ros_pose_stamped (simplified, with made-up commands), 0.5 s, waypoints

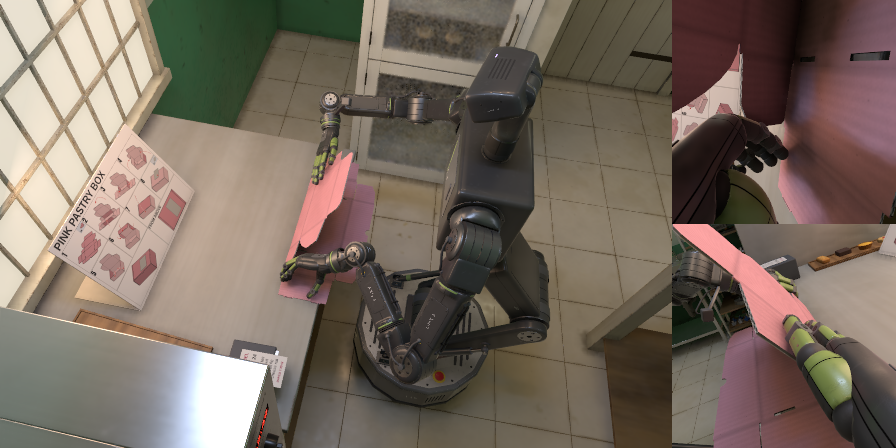R 389 -180 867, -69 45 -57, 50 86 8, 30, tips 55 104 74, 27 144 96, 4 153 102, -18 145 97, -40 123 85. L 432 216 807, 32 52 -79, -88 46 -6, 65, tips 12 -7 124, 19 -87 125, 4 -88 126, -13 -89 122, -27 -88 110. Base. Camera 252 847 2075, 8 -56 -83, -98 -21 4
right_pose: {position: {x: 0.3886, y: -0.1803, z: 0.8668}, orientation: {x: -0.211, y: -0.862, z: -0.152, w: 0.435}}
right_gripper: {position: 0.0299}
right_thumb: {thumb_x: 0.0553, thumb_y: 0.1039, thumb_z: 0.0741}
right_index: {index_x: 0.0265, index_y: 0.1442, index_z: 0.0961}
right_middle: {middle_x: 0.0040, middle_y: 0.1534, middle_z: 0.1017}
right_ring: {ring_x: -0.0176, ring_y: 0.1448, ring_z: 0.0974}
right_little: {little_x: -0.0398, little_y: 0.1233, little_z: 0.0848}
left_pose: {position: {x: 0.4321, y: 0.2158, z: 0.8067}, orientation: {x: -0.497, y: 0.804, z: 0.145, w: 0.291}}
left_gripper: {position: 0.0650}
left_thumb: {thumb_x: 0.0120, thumb_y: -0.0075, thumb_z: 0.1244}
left_index: {index_x: 0.0195, index_y: -0.0868, index_z: 0.1254}
left_middle: {middle_x: 0.0041, middle_y: -0.0880, middle_z: 0.1257}
left_ring: {ring_x: -0.0127, ring_y: -0.0885, ring_z: 0.1217}
left_little: {little_x: -0.0269, little_y: -0.0877, little_z: 0.1096}
base: {forward: 0.0000, left: 0.0000, turn_left: 0.000}

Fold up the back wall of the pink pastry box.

right_pose: {position: {x: 0.3759, y: -0.1877, z: 0.8282}, orientation: {x: -0.167, y: -0.939, z: -0.124, w: 0.274}}
right_thumb: {thumb_x: 0.0552, thumb_y: 0.1036, thumb_z: 0.0742}
right_index: {index_x: 0.0265, index_y: 0.1431, index_z: 0.0973}
right_middle: {middle_x: 0.0040, middle_y: 0.1533, middle_z: 0.1019}
right_ring: {ring_x: -0.0175, ring_y: 0.1448, ring_z: 0.0974}
right_little: {little_x: -0.0399, little_y: 0.1233, little_z: 0.0844}
left_pose: {position: {x: 0.4311, y: 0.2174, z: 0.8007}, orientation: {x: -0.497, y: 0.806, z: 0.150, w: 0.286}}
left_gripper: {position: 0.0664}
left_thumb: {thumb_x: 0.0151, thumb_y: -0.0070, thumb_z: 0.1248}
left_index: {index_x: 0.0214, index_y: -0.0870, index_z: 0.1260}
left_middle: {middle_x: 0.0041, middle_y: -0.0882, middle_z: 0.1257}
left_ring: {ring_x: -0.0126, ring_y: -0.0882, ring_z: 0.1217}
left_little: {little_x: -0.0277, little_y: -0.0903, little_z: 0.1088}
base: {forward: -0.0001, left: 0.0000, turn_left: 0.000}
